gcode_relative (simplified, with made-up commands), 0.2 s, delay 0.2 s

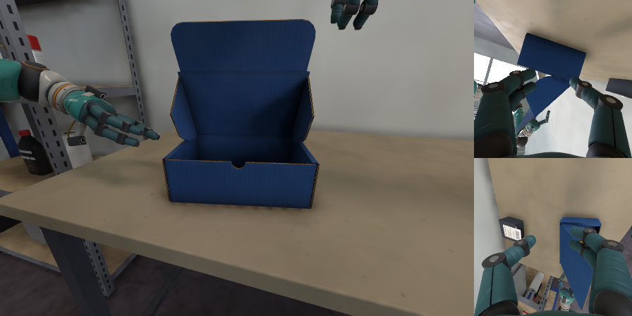R 564 -171 1072, 31 -1 -95, -95 7 -31, 53, tips 0 -36 145, 12 34 147, -12 34 146. L 570 187 873, -14 -90 -42, 97 -4 -25, 53, tips 0 35 146, 12 -34 146, -12 -34 146. Base. Head 0 22. Camera 193 0 976, 93 0 -37, 0 -100 0

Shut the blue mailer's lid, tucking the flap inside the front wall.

T1 G91 G1 X0.1 Y0.1 Z0.7 A0.1 B0.1 C0.3 S53.1
T2 G91 G1 X0.0 Y-0.5 Z0.0 A0.0 B0.0 C0.0 S53.2
